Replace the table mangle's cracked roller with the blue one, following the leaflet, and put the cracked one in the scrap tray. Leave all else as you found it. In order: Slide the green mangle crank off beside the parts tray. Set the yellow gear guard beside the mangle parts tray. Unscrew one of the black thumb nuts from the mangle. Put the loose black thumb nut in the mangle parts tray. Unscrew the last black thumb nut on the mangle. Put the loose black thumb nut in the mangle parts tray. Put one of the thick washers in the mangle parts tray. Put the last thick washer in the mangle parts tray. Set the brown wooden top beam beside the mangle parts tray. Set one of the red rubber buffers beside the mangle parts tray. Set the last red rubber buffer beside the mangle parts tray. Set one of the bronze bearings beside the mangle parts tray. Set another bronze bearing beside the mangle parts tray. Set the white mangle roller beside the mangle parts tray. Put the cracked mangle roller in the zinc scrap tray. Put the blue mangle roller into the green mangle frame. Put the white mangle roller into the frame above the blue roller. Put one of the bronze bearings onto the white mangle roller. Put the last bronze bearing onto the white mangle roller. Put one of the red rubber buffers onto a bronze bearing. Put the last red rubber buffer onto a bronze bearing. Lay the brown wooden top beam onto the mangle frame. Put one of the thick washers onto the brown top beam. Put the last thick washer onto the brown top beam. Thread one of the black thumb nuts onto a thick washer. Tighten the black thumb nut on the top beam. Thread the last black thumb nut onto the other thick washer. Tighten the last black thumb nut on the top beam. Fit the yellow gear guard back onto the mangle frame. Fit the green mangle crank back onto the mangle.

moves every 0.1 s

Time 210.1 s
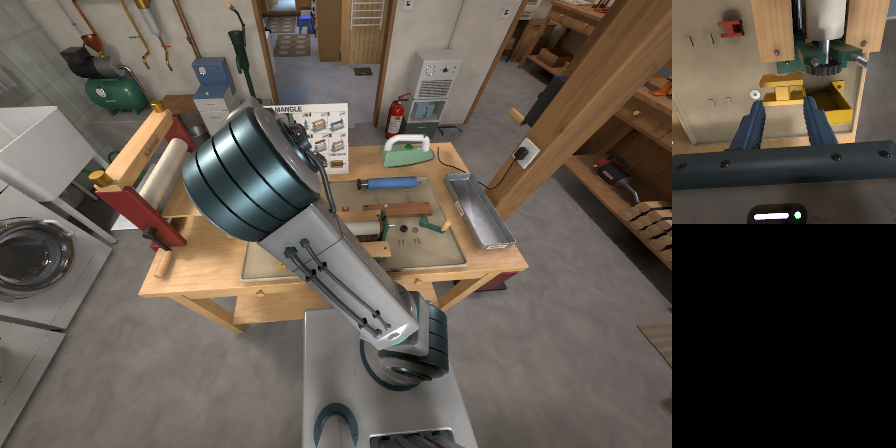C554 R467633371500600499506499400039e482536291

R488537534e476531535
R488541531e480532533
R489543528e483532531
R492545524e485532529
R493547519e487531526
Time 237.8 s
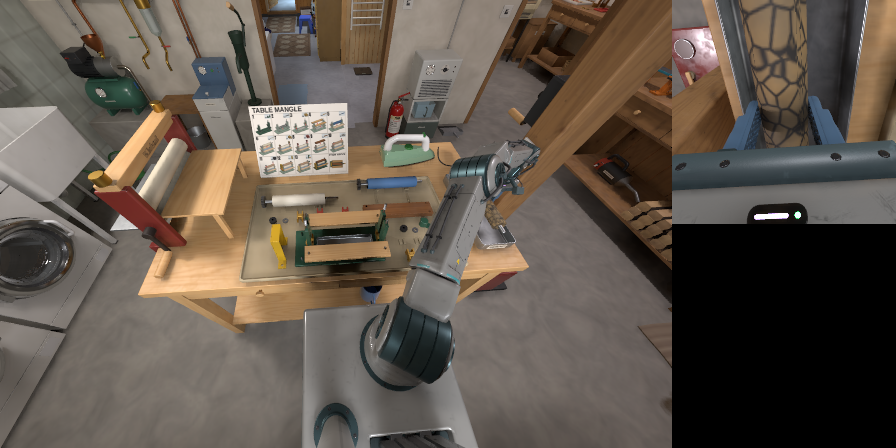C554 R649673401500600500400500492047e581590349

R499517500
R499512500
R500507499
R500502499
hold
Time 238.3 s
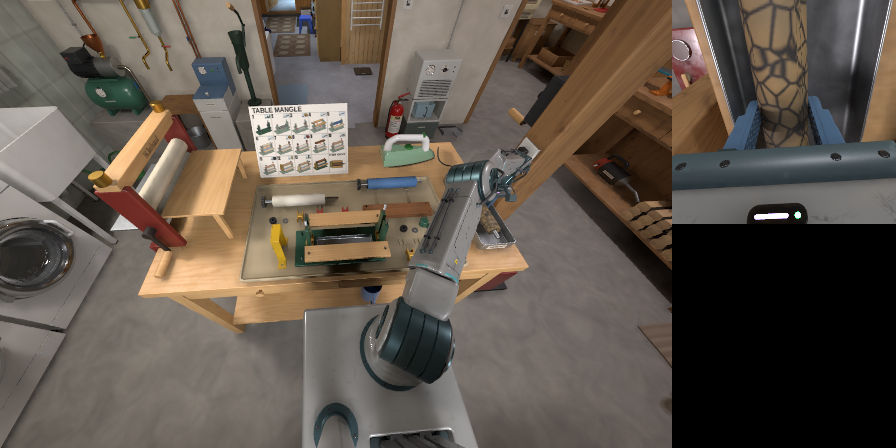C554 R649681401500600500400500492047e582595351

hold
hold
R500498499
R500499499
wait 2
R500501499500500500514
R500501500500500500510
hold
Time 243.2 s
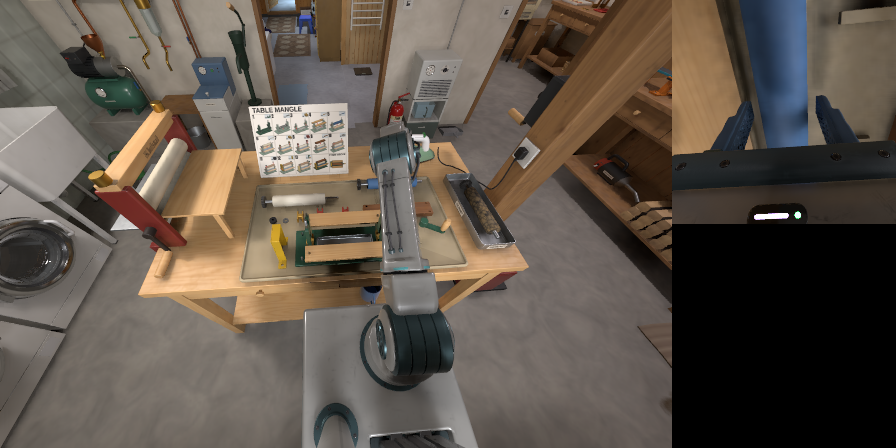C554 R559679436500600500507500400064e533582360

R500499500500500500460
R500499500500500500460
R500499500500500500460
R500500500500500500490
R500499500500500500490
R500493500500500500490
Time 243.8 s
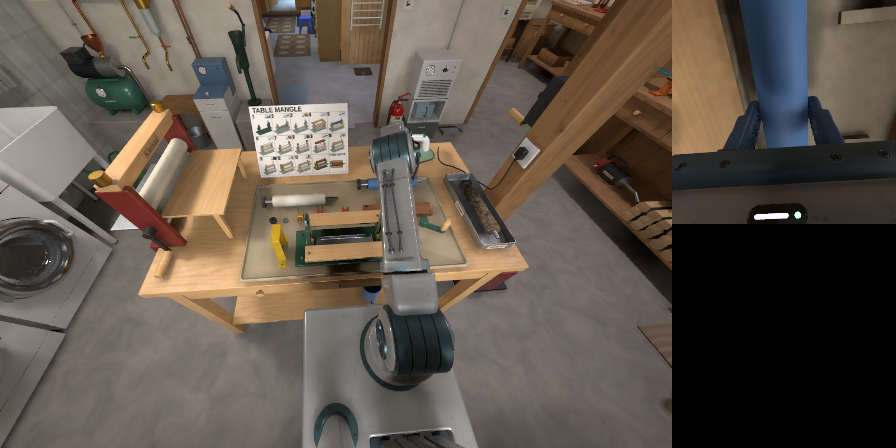C554 R559679436500600500507500400047e533582360

R500485500
R501472500
R501465500
R500465500
R500473500
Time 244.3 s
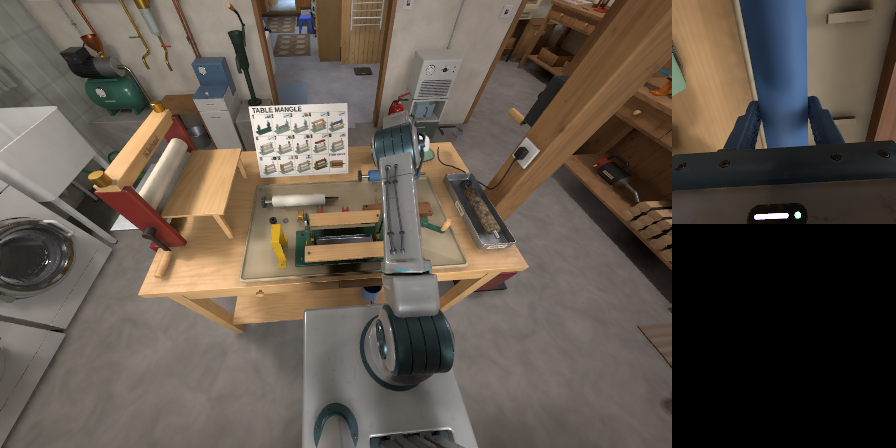C554 R559666436500600500507500400047e534576357

R500483499
R500493499
hold
hold
R493493489e488487494
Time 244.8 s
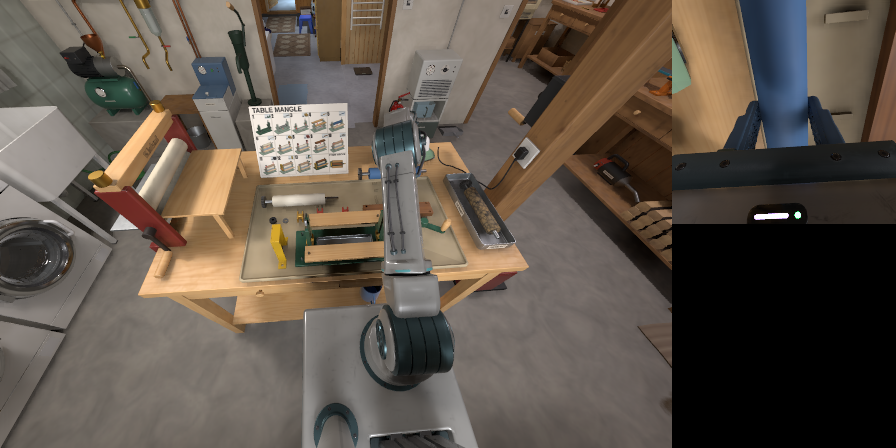C554 R559664435500600500507500400047e534574357

R486487478
R477480467
R474476461
R472474459
R472472458
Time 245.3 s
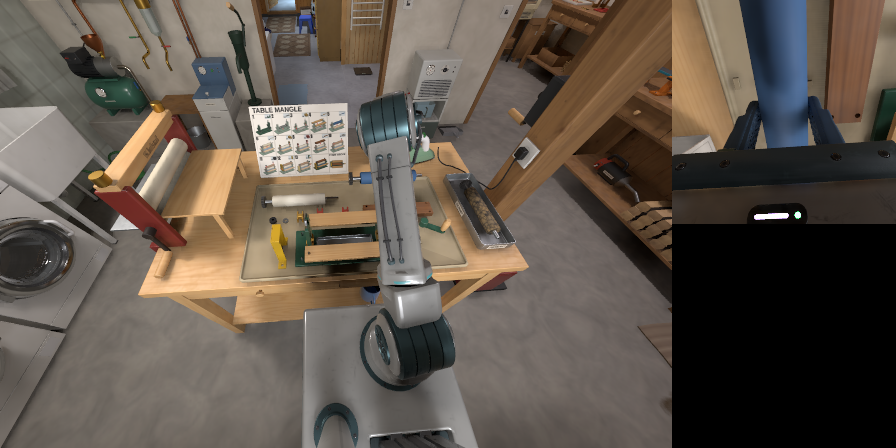C554 R547654418500600500507500400047e523556345

R472471459
R473470459
R474470460e485468461
R474470460
R473470460
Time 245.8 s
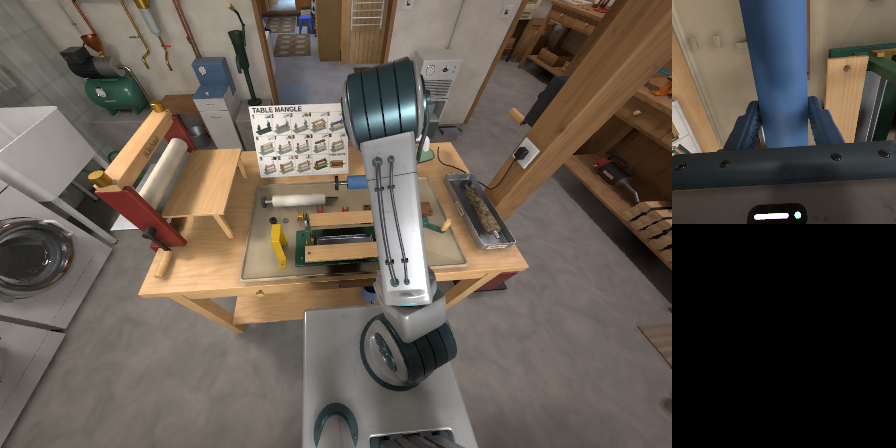C554 R533640397500600500507500400047e516537325

R473469460
R473471459
R472473459
R471476458
R471479457
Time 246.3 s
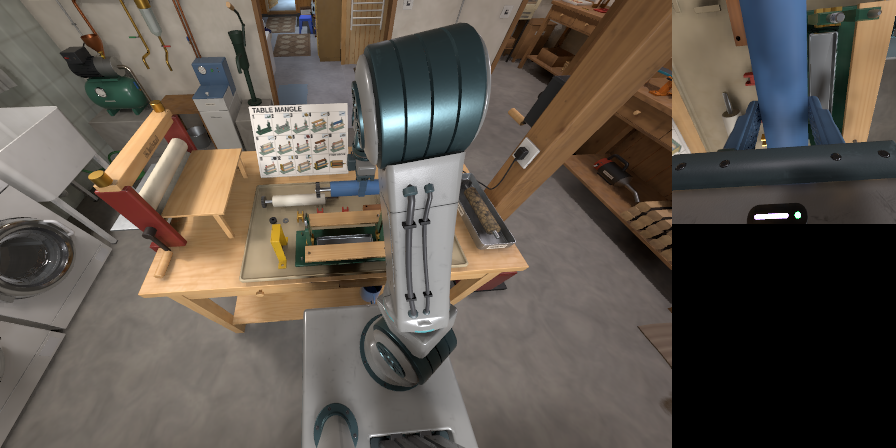C554 R518627375500600500507500400047e517524301

R471485457
R472491459
R476499466
R483507475
R490518486
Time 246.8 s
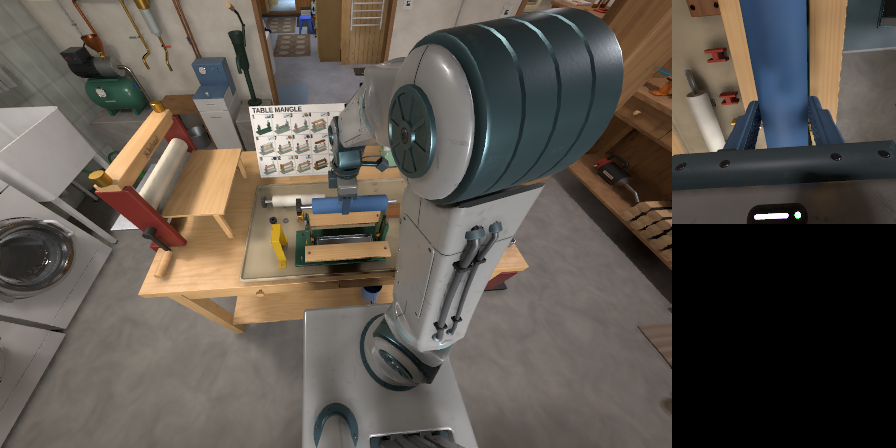C554 R506627358500600500507500400047e523519287

R495526494
R498528498
R500524499e483506513
R501513499e488504508
Re495501503
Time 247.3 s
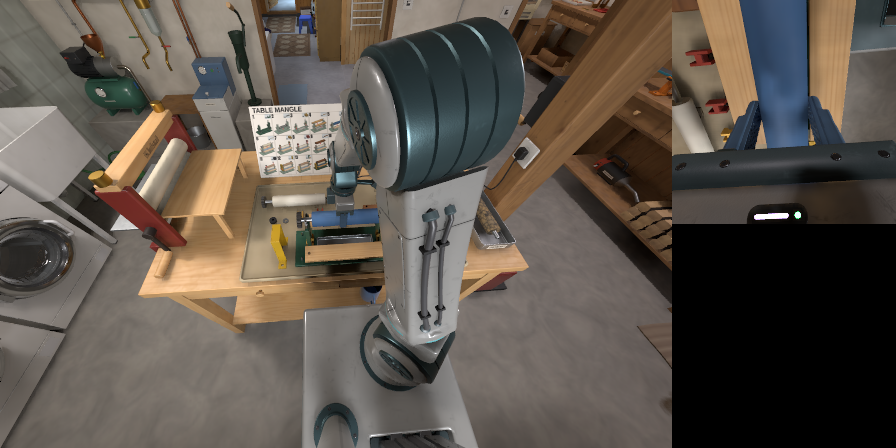C554 R505640357500600500507500400047e517522292

hold
hold
R499500500
R499504500
R500508500
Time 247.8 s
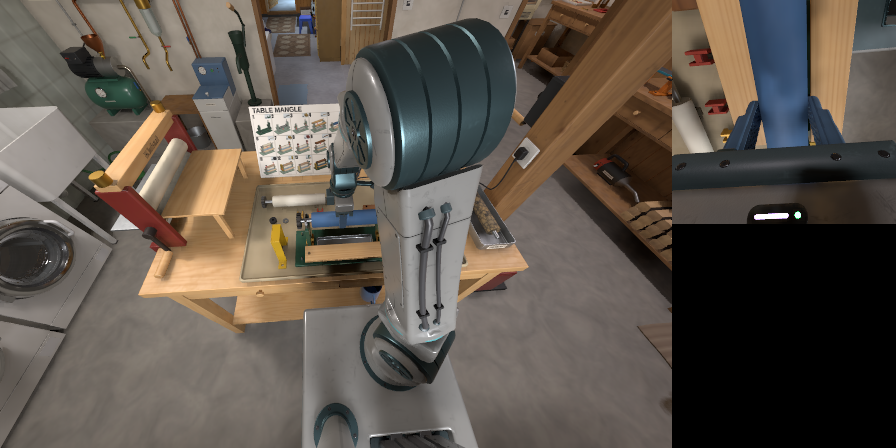C554 R505641357500600500507500400047e516522293

R500511500
R500516500
R501522499
R501525500
R500525500
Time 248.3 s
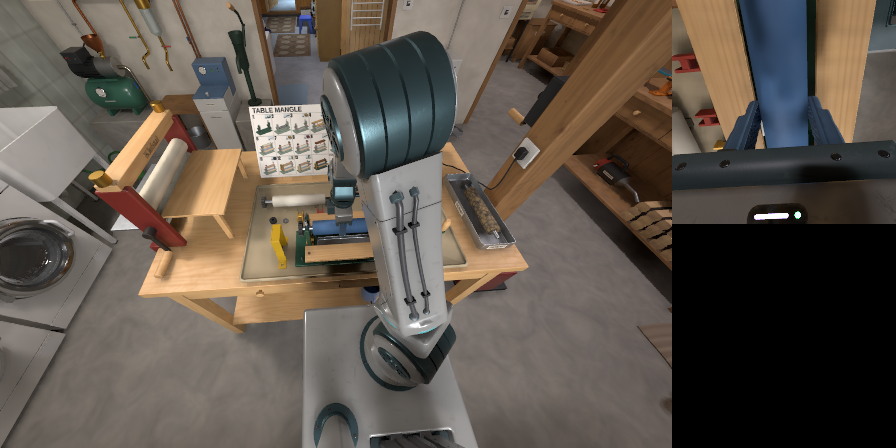C554 R505653357500600500507500400047e511525300

R500525500
R501525500
R501523500
R500519500
R500514500
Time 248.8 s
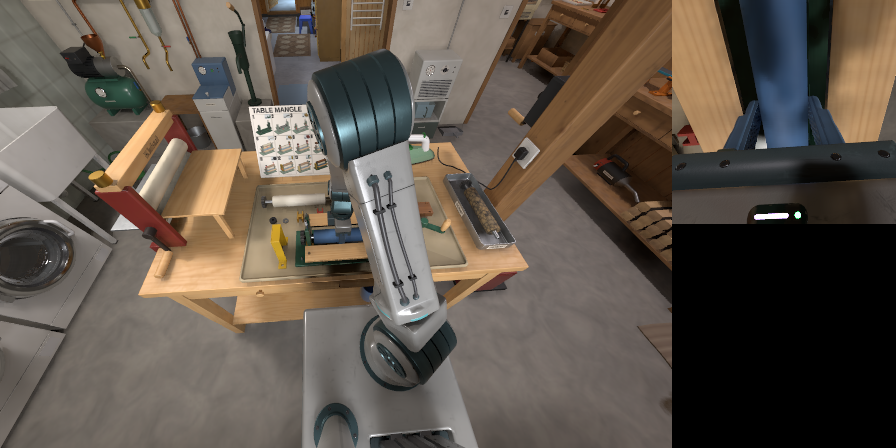C554 R505666357500600500507500400047e506531310

R500509500
hold
R501501500
hold
hold
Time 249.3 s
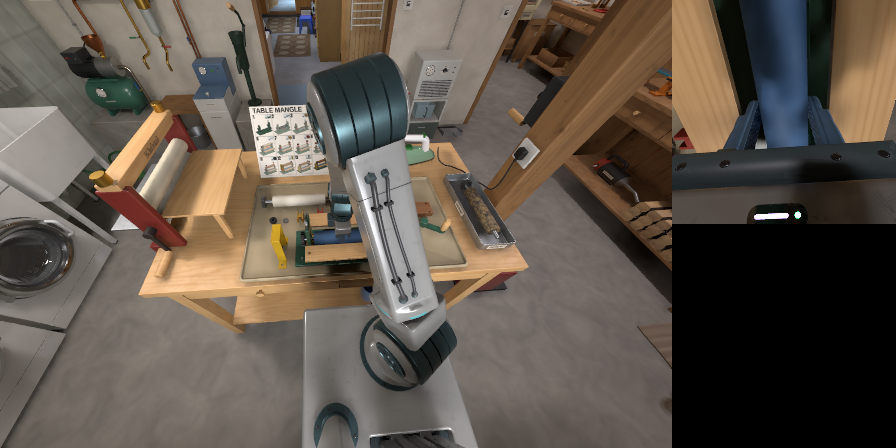C554 R505667357500600500507500400047e506532313

R501503500500500500515
R501503500500500500505
hold
hold
hold
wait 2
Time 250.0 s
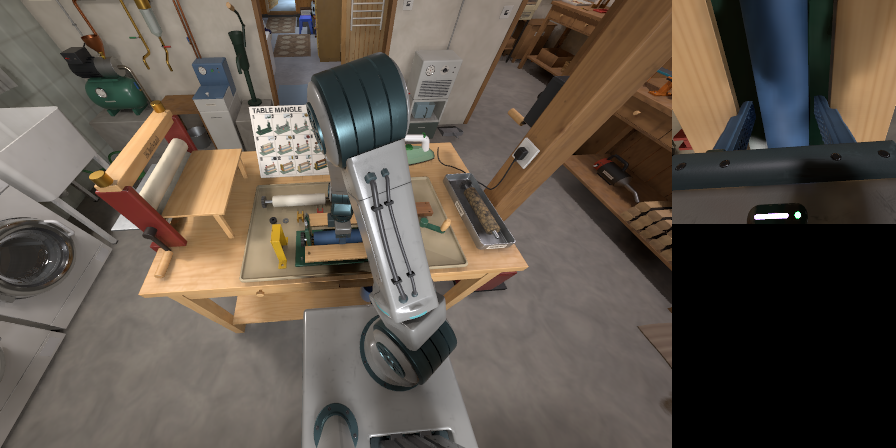C554 R505668357500600500507500400056e506532313

hold
R500493500
R500480499e501491483
R499472500
R498473502
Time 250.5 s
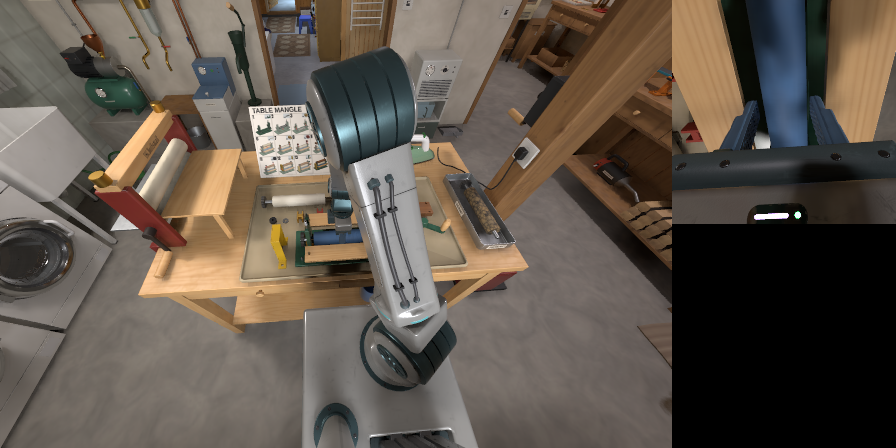C554 R505662357500600500507500400052e507530308

R495480511
R488487522
R481490534
R475492543
R473492548500500500512e480519522
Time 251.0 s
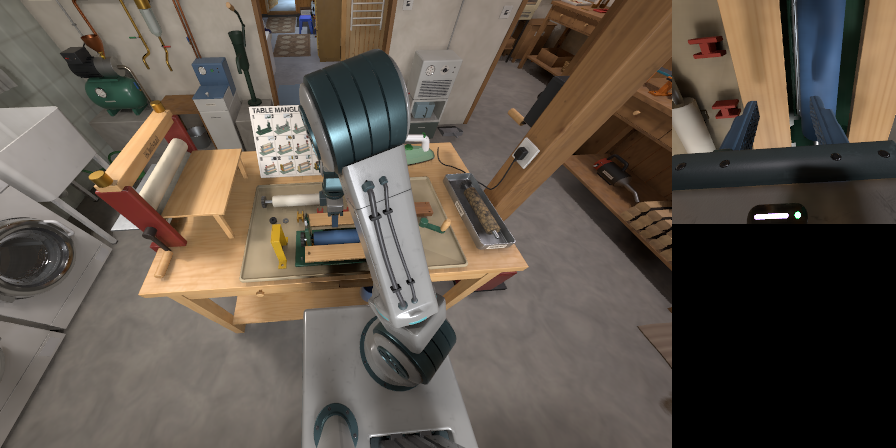C554 R498654370500600500507500400052e504531309

R472493550e480522523
R471494550e482524525
R472495549e484526527
R473494549e485528527
R472494549
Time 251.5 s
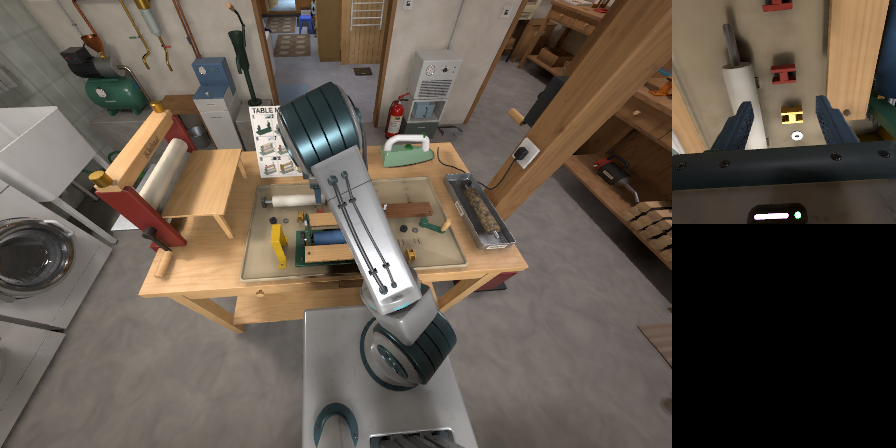C554 R483651396501600500507500400064e494545323

R475495543
R481496535
R488497522
R495498510
hold
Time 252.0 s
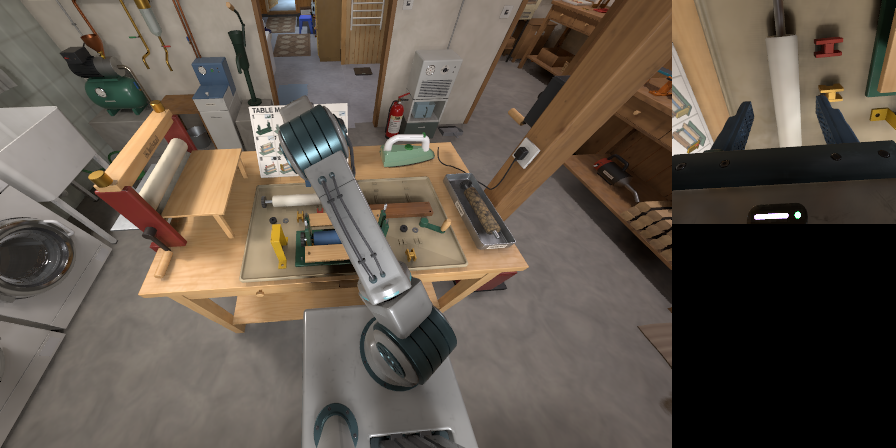C554 R474649411501600500507500400064e491556332

hold
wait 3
R500500500
hold
hold
R492509500
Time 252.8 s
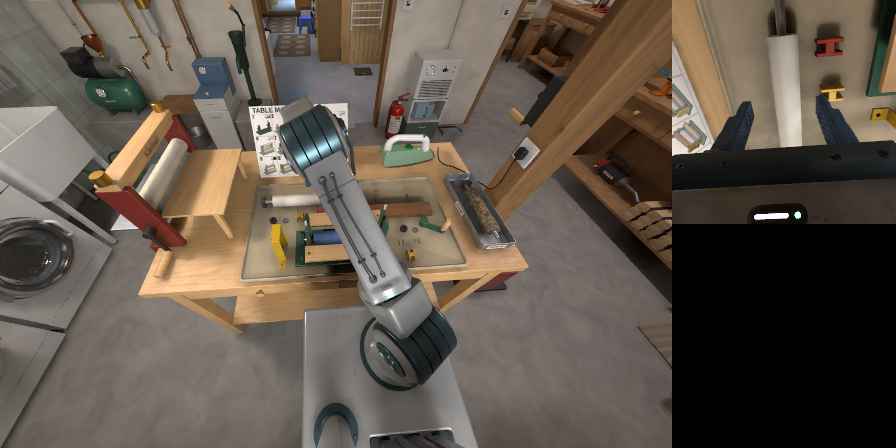C554 R474649412500600500507500400064e491555332

R484520499
R474531497
R470536497
R473539497e481527506
R480539498e484526506
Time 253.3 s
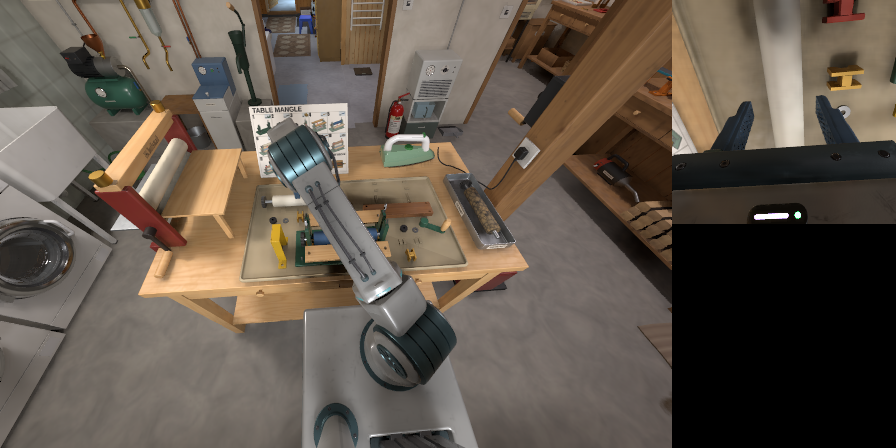C554 R461666410501600500507500400064e484565335

R489537499e490522507
R496534500e494519508
R500526500e497514506
R500517500e499509504
R500508500e500504502
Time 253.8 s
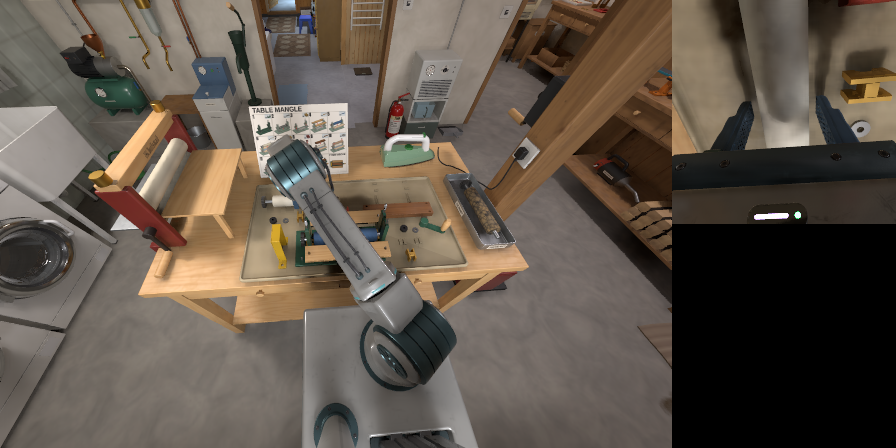C554 R459680410500600500507500400064e481575338

Re500502501
hold
R500499500500500500460
R501499500500500500460
R501500500500500500460
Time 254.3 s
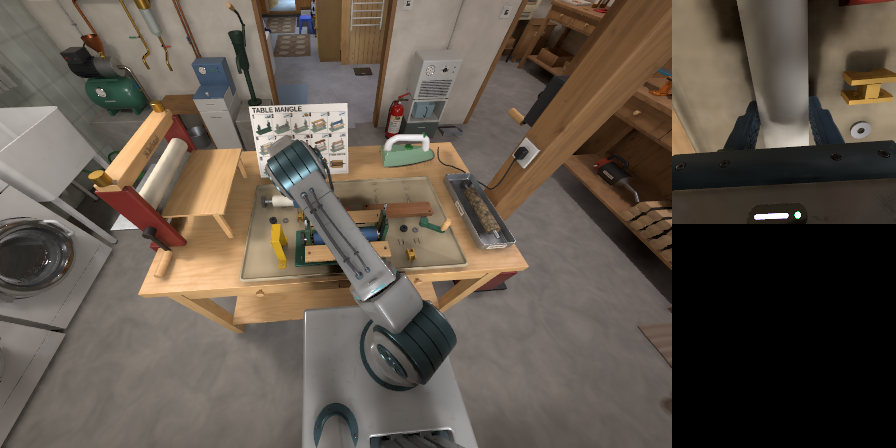C554 R459680410500600500507500400047e481575338

R500500500500500500490
R500499500500500500490
R500493500500500500490
R500485500
R501473500
R501466500
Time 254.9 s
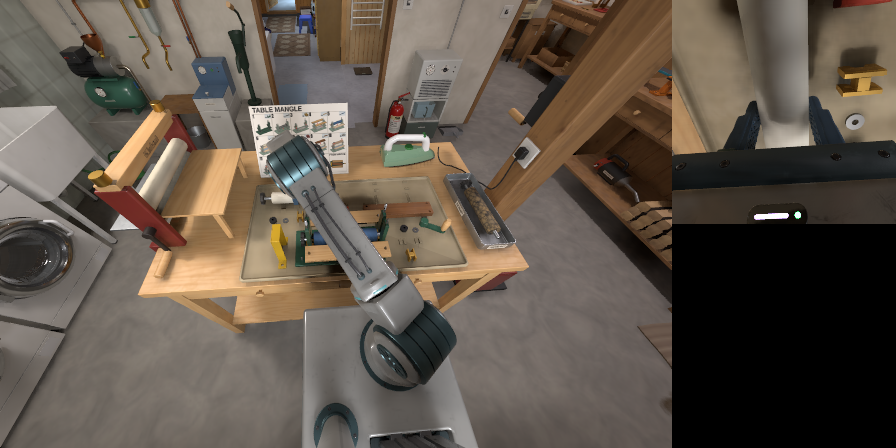C554 R459674410500600500507500400047e482572337

R501465500
R500472500
R500483500
hold
hold
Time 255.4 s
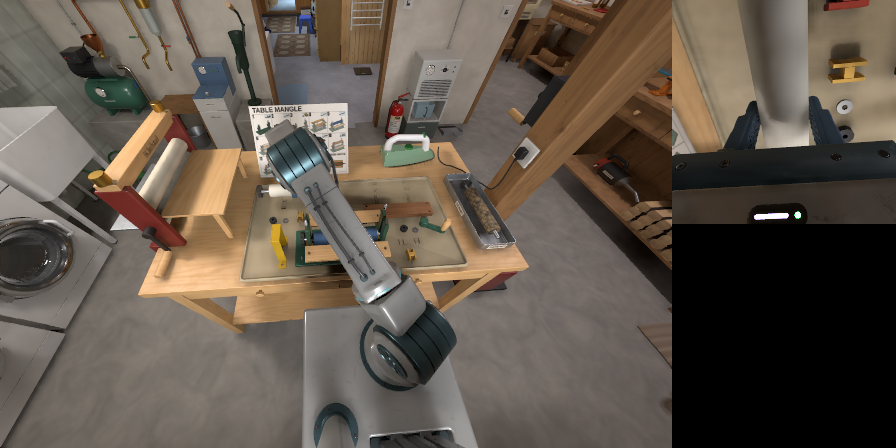C554 R459665410500600500507500400047e483567335

hold
R508491491
R516484481e504474484
R525474471e508463476
R529469467e513458472
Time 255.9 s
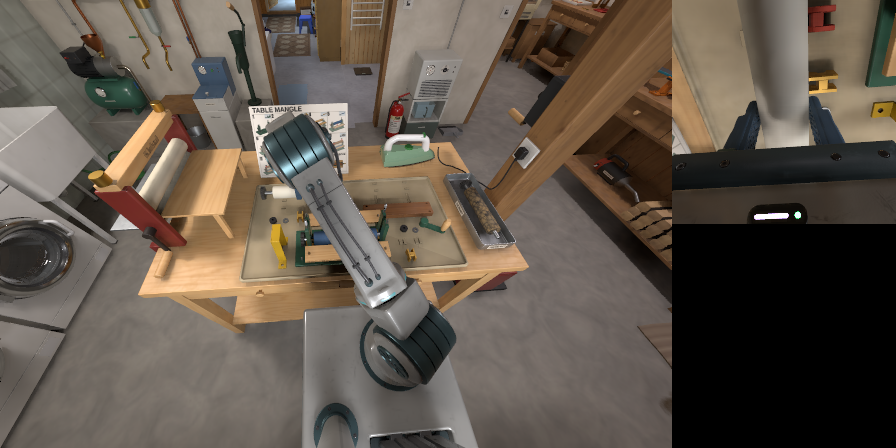C554 R465660403500600500507500400047e485558329

R531467465e518458471
R531465465e520460470
R531465465e522462468
R531466465e524465468
R533468464e526468467
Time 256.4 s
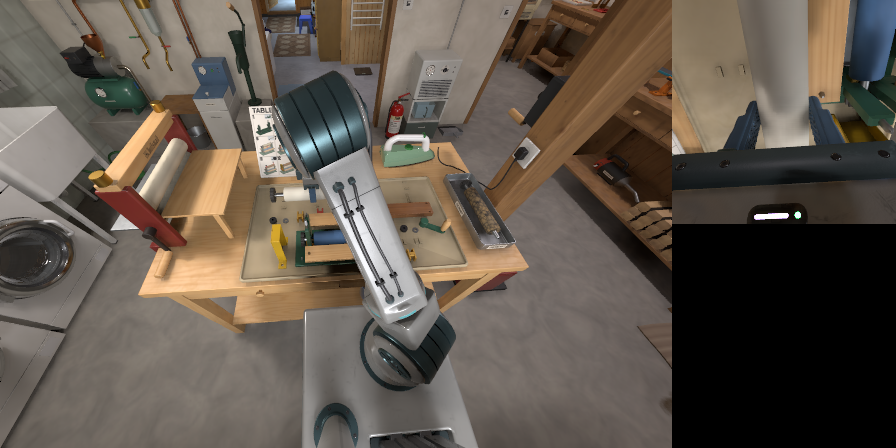C554 R482643384500600500507500400047e496537313

R533470463
R534472462
R534475462
R535478462
R533482463
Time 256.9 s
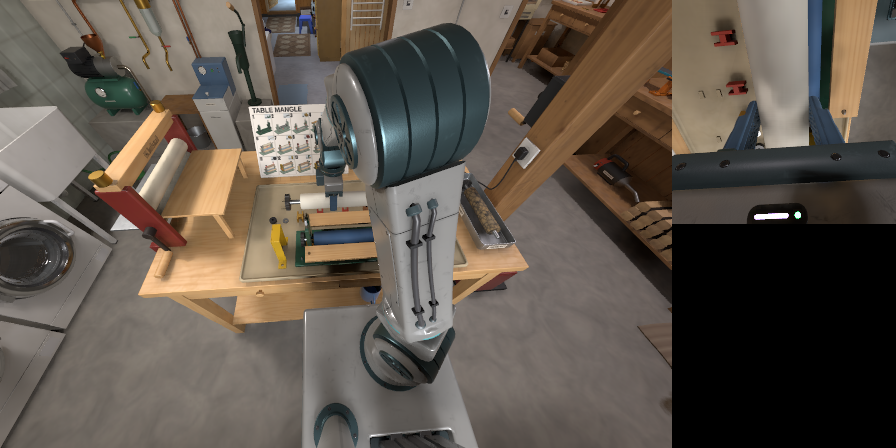C554 R500631364500600500507500400047e513523295

R526489471
R518497480
R509509491
R503520497
R501526499
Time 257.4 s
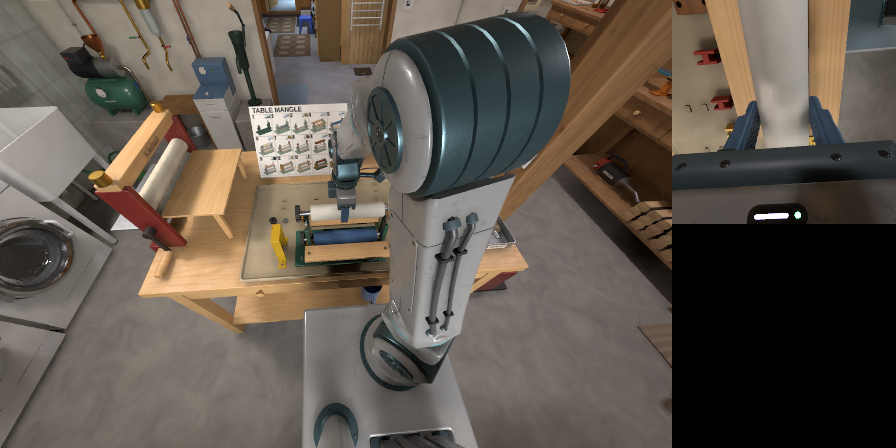C554 R506636357500600500507500400047e520520289

R500524500
R500513500
R501503500
hold
hold
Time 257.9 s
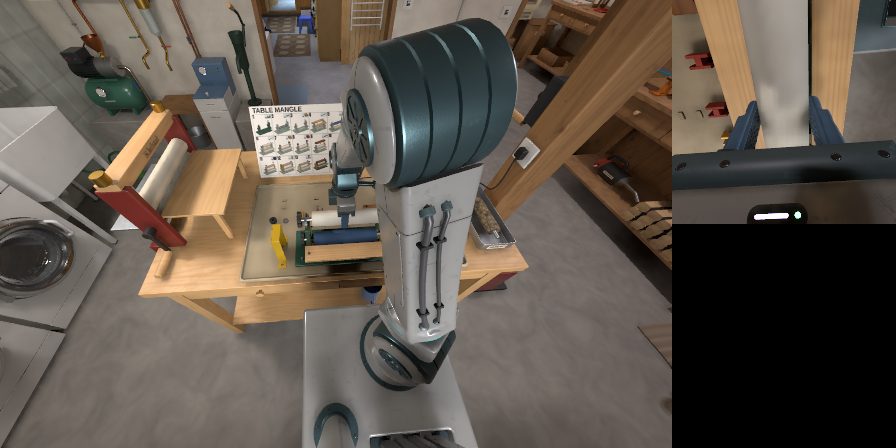C554 R506641357500600500507500400047e516522294

R499499499500499500500
R499502498
R499507498
R500510499
R500516500e488507511
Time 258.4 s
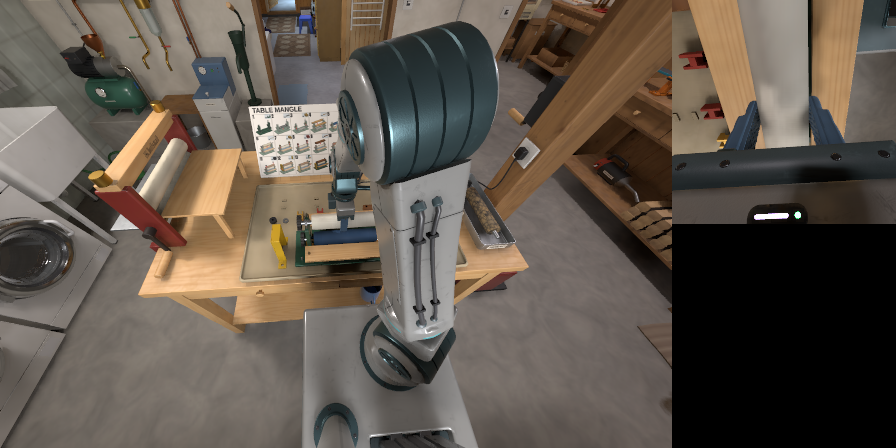C554 R506645357499600500508500400047e515523295

R500521500
R500523499
R500520500
R501514499
R501509499
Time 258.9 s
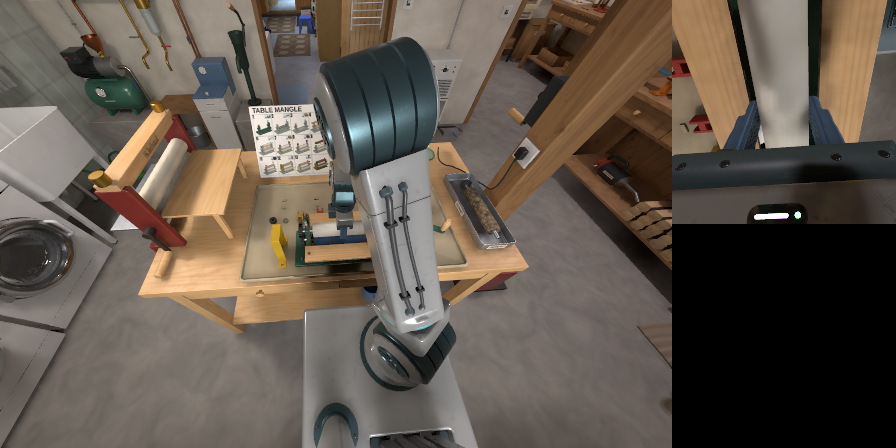C554 R506657357500600500508500400047e509527303

R501503499
hold
hold
R501502500500499501514
R501502500500499501510
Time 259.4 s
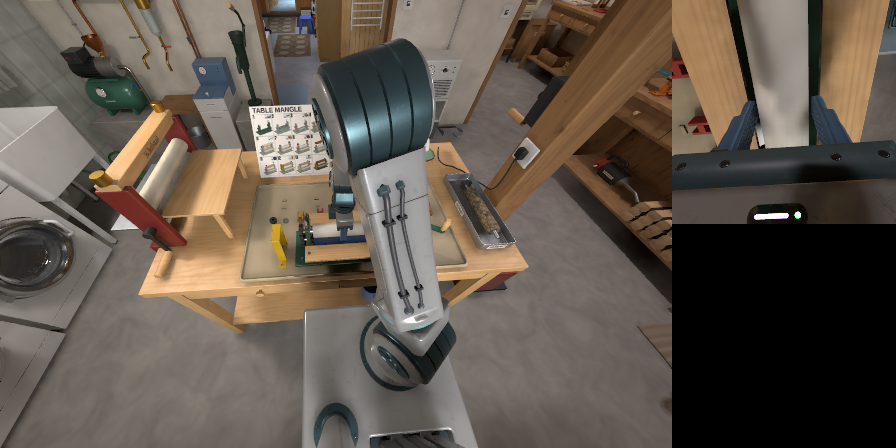C554 R506657357500600500508500400061e508528304

hold
R500499499500500500500
R500492499
R500480500
R501469500
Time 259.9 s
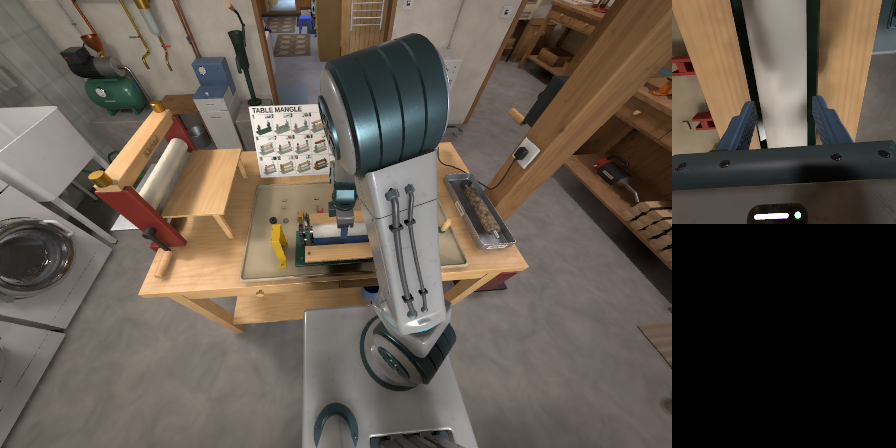C554 R506652357500600500508500400057e510526301

R504463499
R512464498
R524467496
R536471494499500500495
R545475493
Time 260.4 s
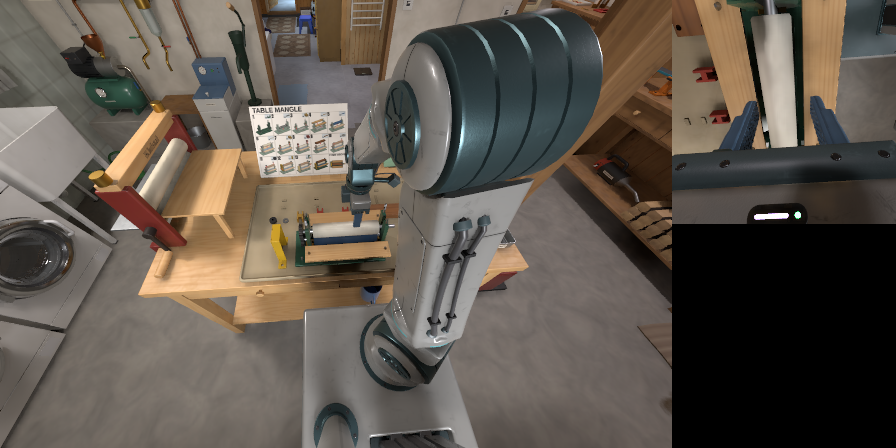C554 R517635355499600500508500400052e523520289

R551484492
R554494492500501499500
R555504492
R553514492
R550524492500500500500e495504520
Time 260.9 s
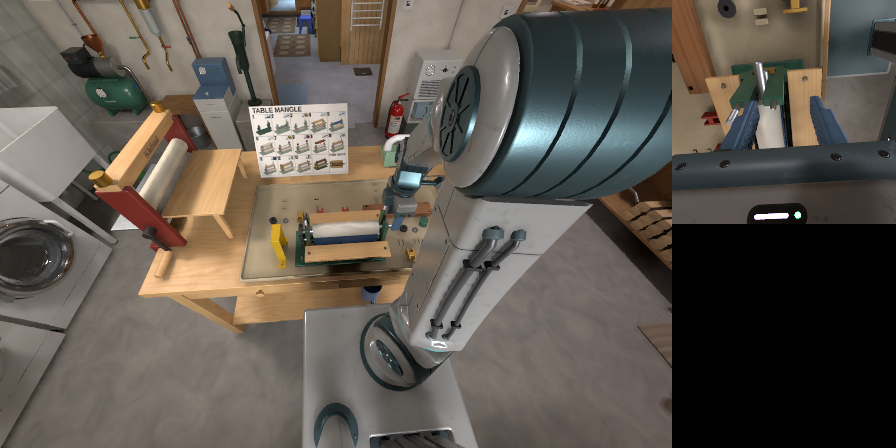C554 R545636351500600500507500400052e532518285

R546531494
R542537495
R539541495
R537543494501500499500
R534544495
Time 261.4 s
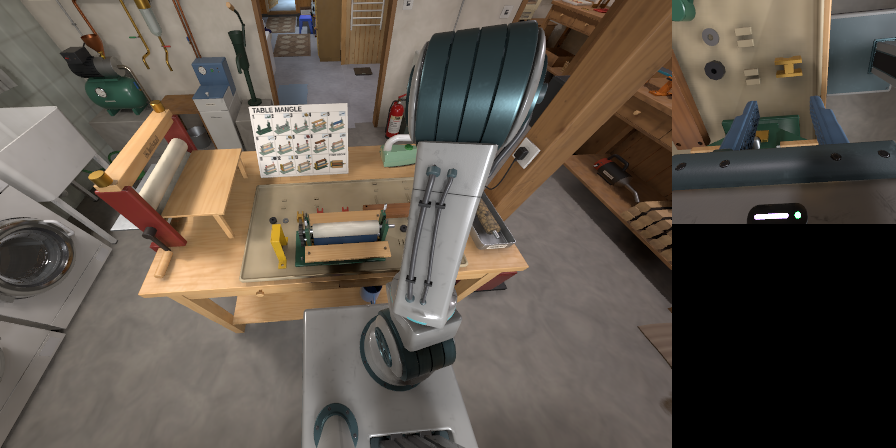C554 R566656347499600500507500400052e531525307

R528540496
R522532497
R513520498
R505509499
hold
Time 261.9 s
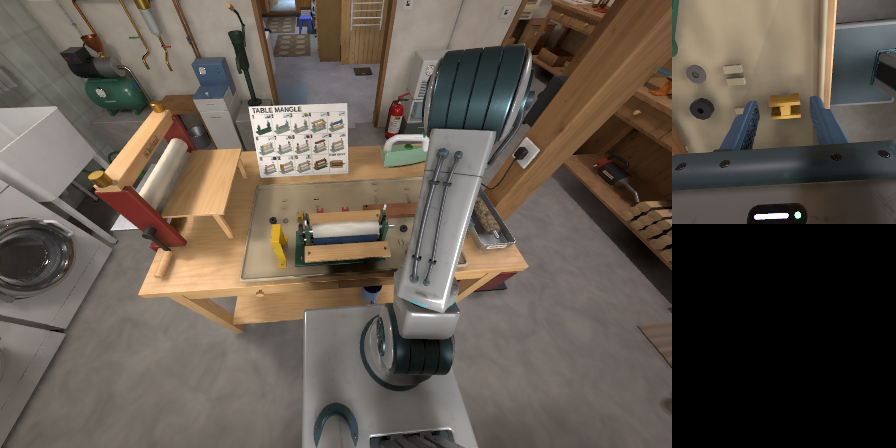C554 R574668346500600500508500400052e541532320

hold
R499507500e507503504
R497516500e514507509
R496522500499501500500e518510512
R497521500e518511511
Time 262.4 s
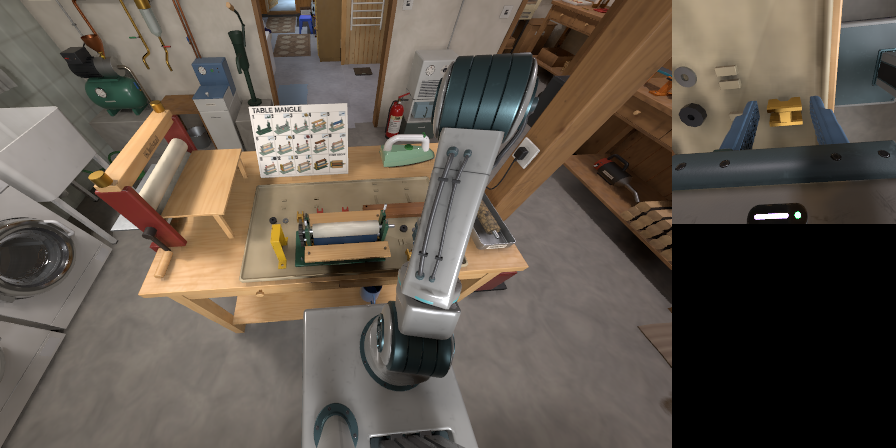C554 R572675346500600500507500400052e545534323

R498517500e516509509
R499512500e513506506
hold
hold
R500500500
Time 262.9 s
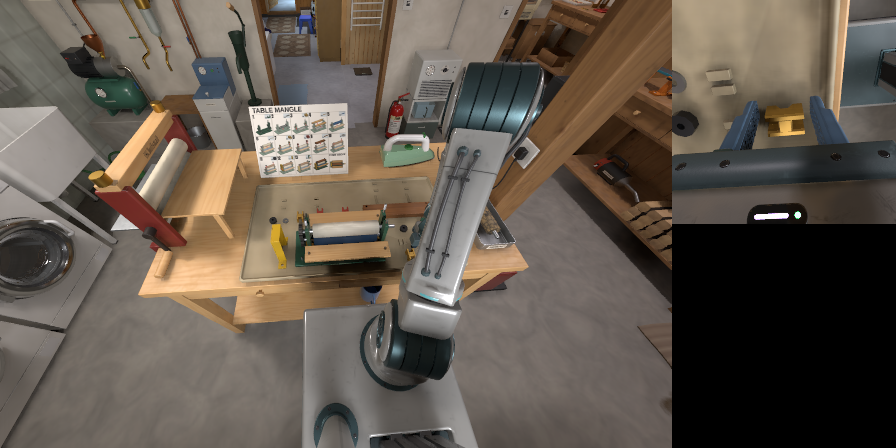C554 R572679346500600500507500400052e550537326

R500500500500500500460
R500500500500500500460
R500500500500500500460
hold
R500496500
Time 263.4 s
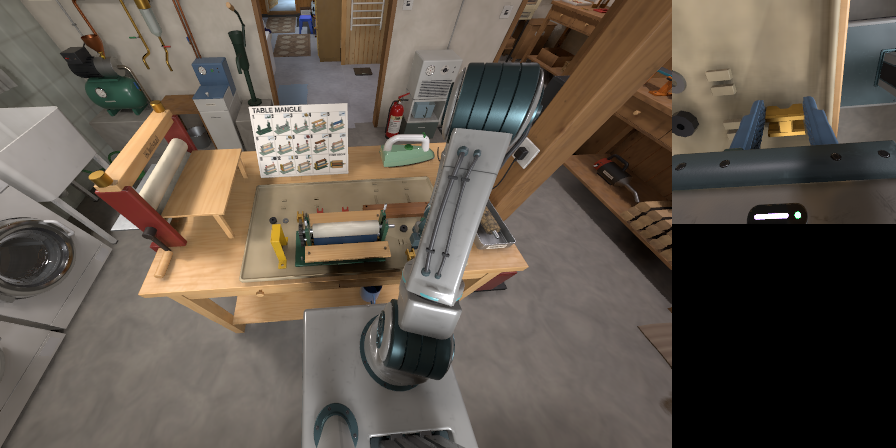C554 R572679346500600500507500400039e550537326

R500489500
R500480500
R500472500
R500470500
R500474500
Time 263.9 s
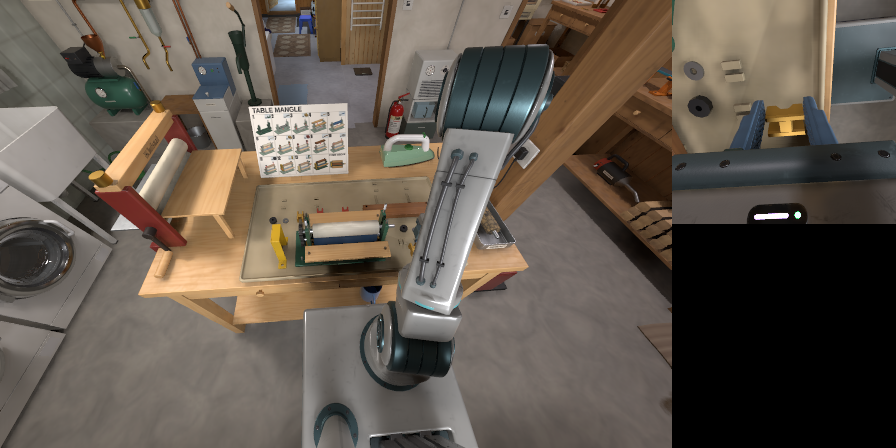C554 R572667346500600500507500400039e544531319

R500483500
R500492500
hold
hold
R492489504
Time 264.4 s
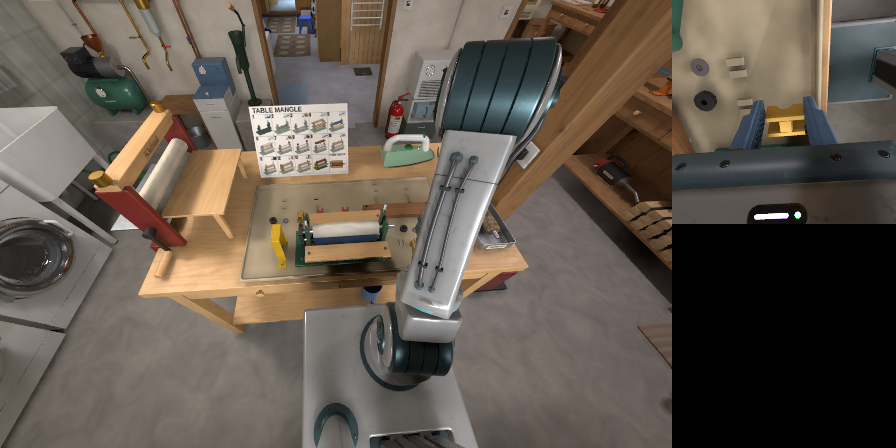C554 R572664346500600500507500400039e542529315

R484476508
R477463510
R475456511
R474451512
R474450512
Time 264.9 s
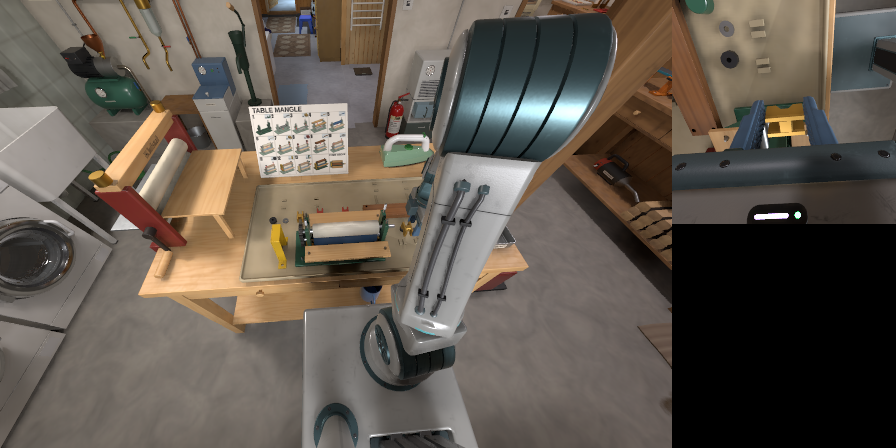C554 R560643352500600500507500400039e534521299

R473452512
R472455513
R471465514
R473477513500501500500
R481492510
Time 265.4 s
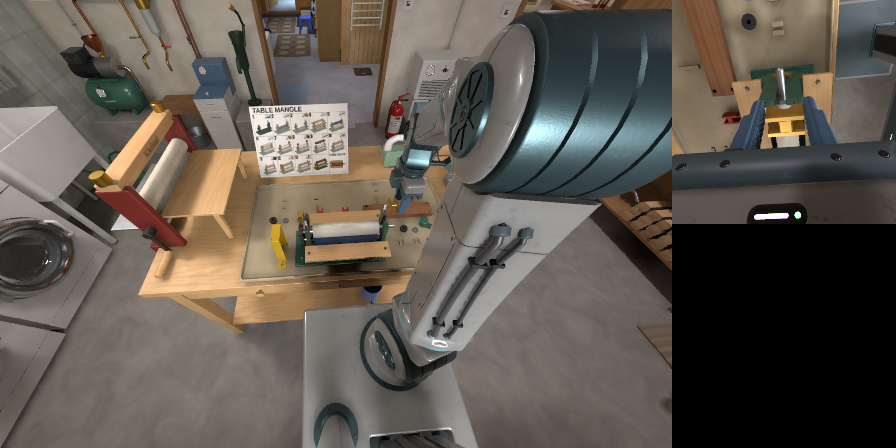C554 R546625359501600500506500400039e534518286

R490502505
R496505502
hold
hold
hold
R500502500
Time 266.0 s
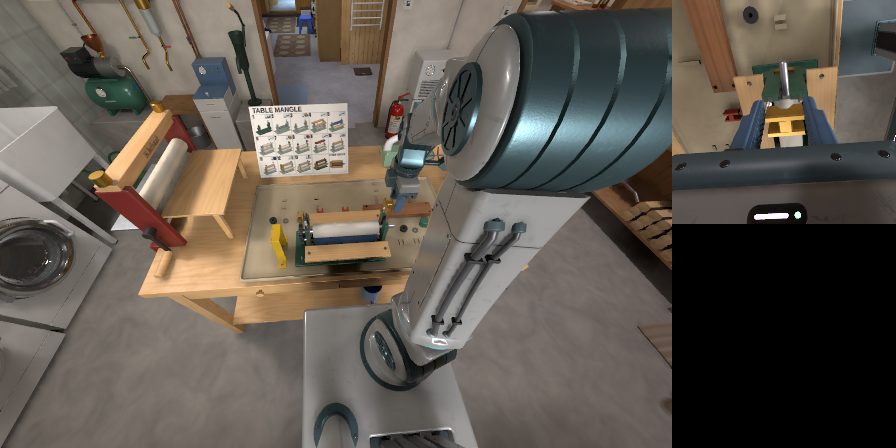C554 R544626360501600500506500400039e533518287

R500505500500500501500
R500508500
R501511500
R500516500
R500521500e491504515
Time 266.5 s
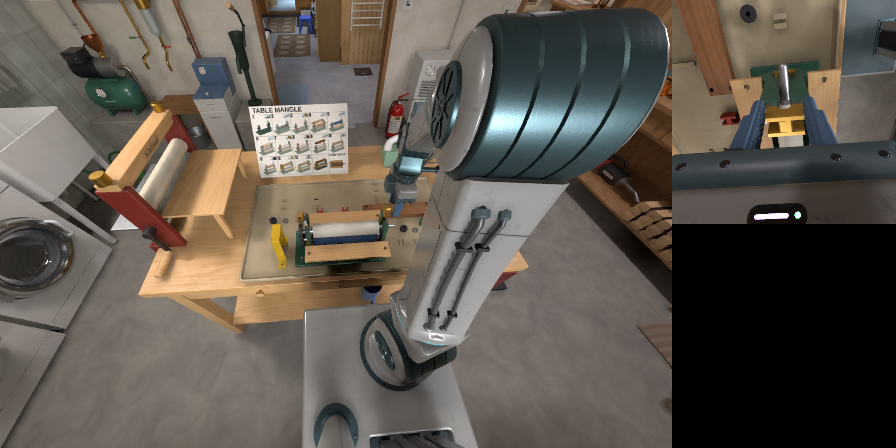C554 R544633360500600500506500400039e532519291

R500524500
R500524500
R501524500
R500524500
R500523499
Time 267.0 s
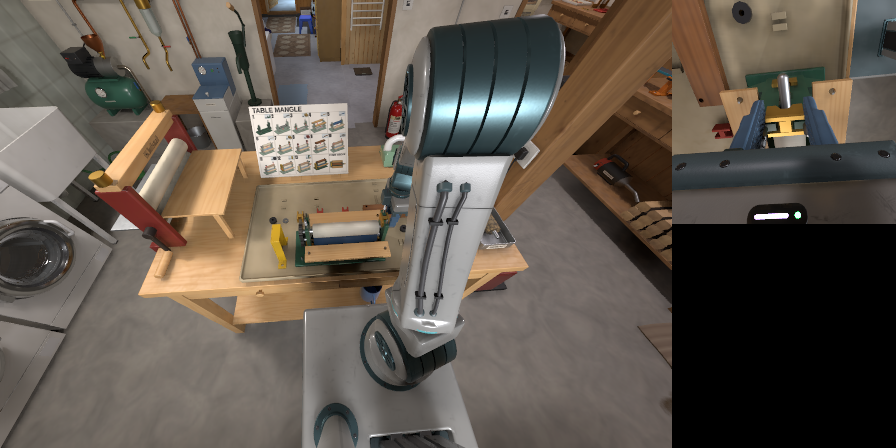C554 R544646360500600500506500400039e528522300

R500520499
R500514499
R500509499
R500504500
hold
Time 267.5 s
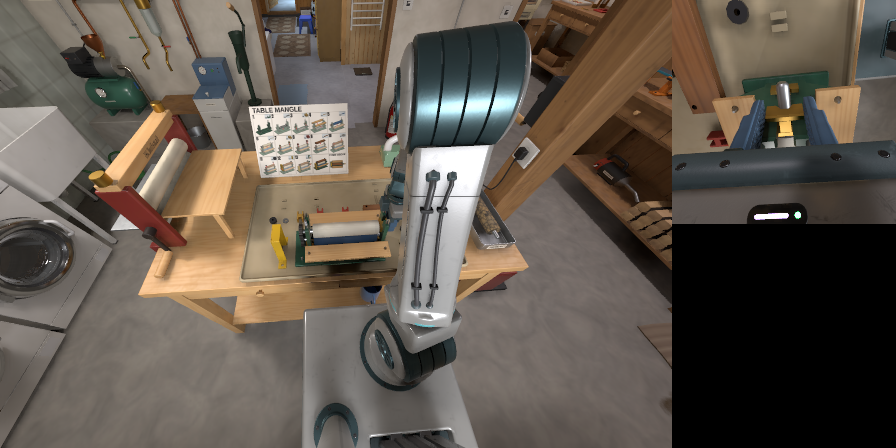C554 R544651360500600500506500400039e527524306

R500501499
hold
R500501499500500500515
R500501499499499500511
R500501500
R500500501500500500500
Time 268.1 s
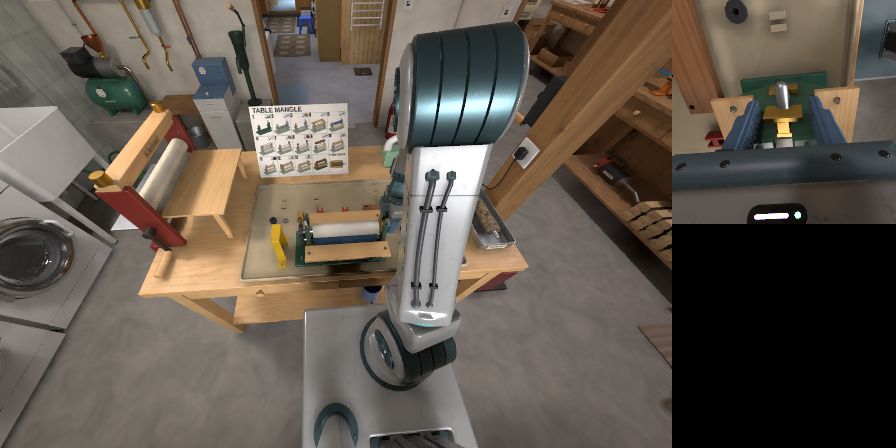C554 R544651360500600499506499400050e527525306

R500497500
R500486500
R500472500
R500461500
R500457499
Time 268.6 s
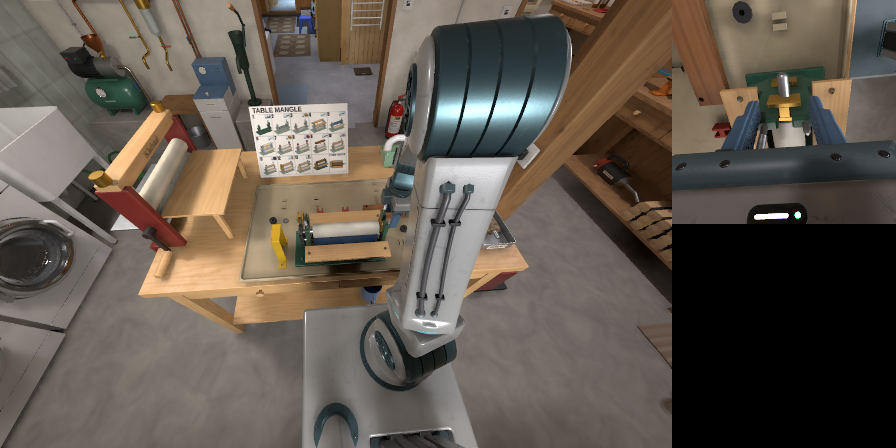C554 R544641360500600500506500400050e529521298

R499462500
R497472501
R487485505
R475496509499500500505
R461505515
